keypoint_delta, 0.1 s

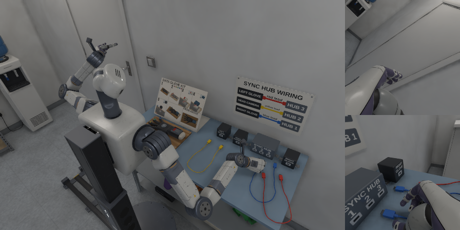R 408 1030 812, 32 74 59, 89 -3 -45, 19, tips 15 23 124, 15 70 125, 6 43 74, -10 40 66, -22 39 59. L -438 453 1343, 61 -3 79, 78 -18 -60, 96, tips 15 12 123, 21 -106 124, 4 -106 125, -13 -107 122, -28 -104 102. Base. Camera 1068, -6 62 79, 100 9 0

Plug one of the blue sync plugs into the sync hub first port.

R511521518506500497498500501t500500500i500500500m500500500r500500500l500500500 L500500501 B500500500
